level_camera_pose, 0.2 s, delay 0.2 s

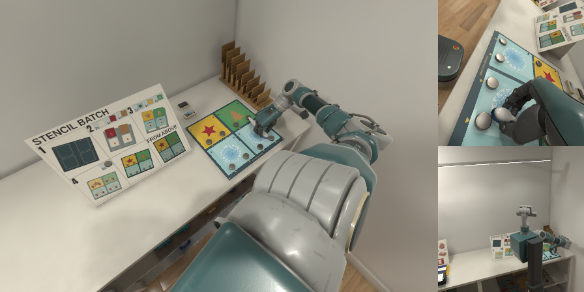R 201 650 493, 0 100 0, -92 0 -39, 13, tips 17 29 125, 26 59 126, 6 56 124, -10 43 56, -22 42 51. Base. Head -49 57. Camera 673, 0 84 54, 100 0 0
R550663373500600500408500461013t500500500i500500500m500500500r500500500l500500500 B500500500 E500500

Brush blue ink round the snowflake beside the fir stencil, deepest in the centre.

R552663377501600501408501461000t504524492i495482492m500495497l501500501
